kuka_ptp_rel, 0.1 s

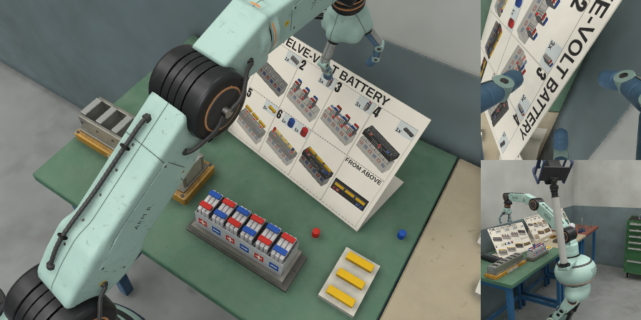R joints 8 40 41 0 79 2, 671 -96 297, 22 -4 -97, 96 -18 23, 86, tips 0 -51 147, 44 25 147, -44 25 147. Torso joints 280. Base. Camera -59 -336 938, 49 34 -80, 57 -82 1

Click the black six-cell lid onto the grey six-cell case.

PTP_REL {A1 0.01, A2 -0.11, A3 0.28, A4 0.01, A5 -0.18, A6 -0.01}
GRIP(85.5)
